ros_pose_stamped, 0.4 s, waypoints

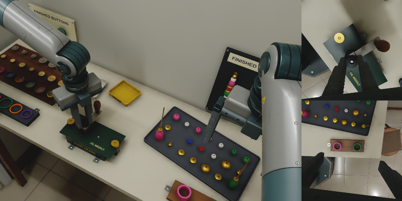R 523 -475 292, 0 0 -100, 0 -100 0, 128. L 483 -30 97, 0 0 -100, 95 -30 0, 26. Camera 136 -456 822, 57 32 -76, 55 -83 7
right_pose: {position: {x: 0.5229, y: -0.4745, z: 0.2922}, orientation: {x: -1.000, y: 0.000, z: 0.001, w: 0.001}}
right_gripper: {position: 0.1280}
left_pose: {position: {x: 0.4834, y: -0.0299, z: 0.0973}, orientation: {x: -0.807, y: -0.591, z: 0.000, w: 0.000}}
left_gripper: {position: 0.0264}

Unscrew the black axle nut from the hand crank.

right_pose: {position: {x: 0.5231, y: -0.4743, z: 0.2922}, orientation: {x: -1.000, y: 0.000, z: 0.001, w: 0.000}}
left_pose: {position: {x: 0.4836, y: -0.0299, z: 0.0975}, orientation: {x: -0.835, y: -0.551, z: 0.001, w: 0.001}}
left_gripper: {position: 0.0414}
